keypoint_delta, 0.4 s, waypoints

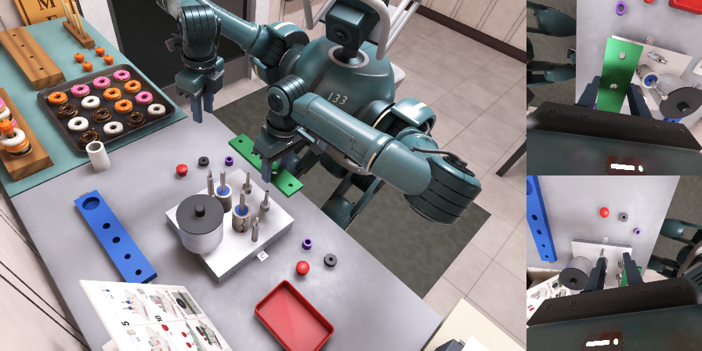R -96 522 620, 0 100 0, 47 0 88, 32. L 78 591 513, 0 100 -1, -75 0 -67, 48. Base. Camera 771, 6 76 64, 100 -8 0

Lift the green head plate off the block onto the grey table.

R560507402 L548601540507500509492499495 B500500500
